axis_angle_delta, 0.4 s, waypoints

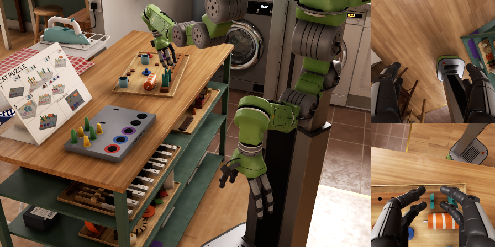R -26 -704 123, -24 25 -94, 72 70 1, 28, tips 18 -22 147, 18 22 147, -18 22 147, -18 -22 147. L 423 309 226, 0 0 -100, 0 -100 0, 126, tips 18 74 147, 18 -74 147, -18 -74 147, -18 74 147. Base. Camera 1089 948 1016, -50 -69 -53, -81 59 1

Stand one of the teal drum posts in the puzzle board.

right position: -0.3 0.0 -0.6; rotation: -0.71 -0.09 -0.70 0.6; gripper: 2.9; thumb: 0.0 -0.1 0.0; index: 0.0 0.0 0.0; middle: 0.0 0.0 0.0; ring: 0.0 0.0 0.0
left position: 0.0 0.0 0.0
base: 0.0 0.0 0.0
